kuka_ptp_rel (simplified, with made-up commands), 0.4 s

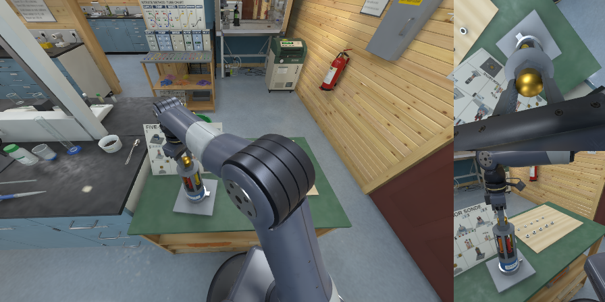R joints -73 42 54 0 84 156, 223 527 307, 0 -1 -100, -99 -11 0, 39. Torso joints 551. Base. Head 33 49. Camera 6 198 774, 56 36 -75, 54 -84 0

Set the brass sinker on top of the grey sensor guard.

PTP_REL {A1 0.08, A2 -0.11, A3 0.35, A4 0.18, A5 -0.43, A6 0.03}
GRIP(54.2)
